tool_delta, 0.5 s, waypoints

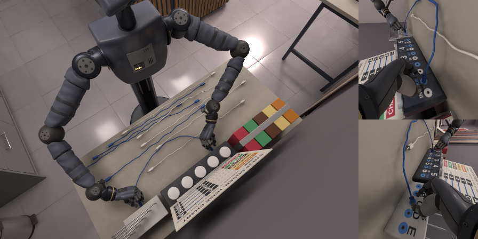R -219 1009 -25, 47 64 -61, 79 0 61, 12, tips 17 28 124, 15 66 125, 7 44 67, -10 43 59, -22 40 54. L 159 1008 257, 46 62 -64, 81 1 59, 12, tips 17 -29 124, 16 -67 125, 7 -44 67, -11 -42 59, -22 -39 53. Base. Camera 1937, -2 92 38, 100 2 0

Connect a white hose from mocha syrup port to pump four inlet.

R483522442529474516501t499499501i500500500m499499507r500497507l501499505 L483552442449481471501t499501500i500501500m499501507r500501506l501500506 B500500500
